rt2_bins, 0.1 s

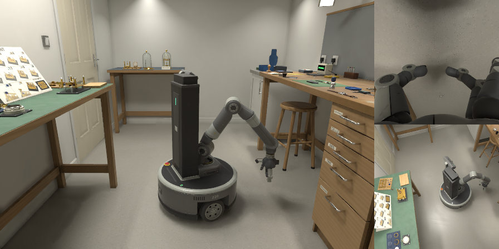R 468 -236 215, 1 0 -100, 50 87 0, 40, tips 0 -33 158, 30 125 157, 0 31 160, -30 124 157. Base. Camera -666 -1508 1130, 34 89 -30, 93 -36 0

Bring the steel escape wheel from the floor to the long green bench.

0 128 128 128 128 128 128 188 128 128 128 128 128 128 128 128 128 128 128 128 153 128 128
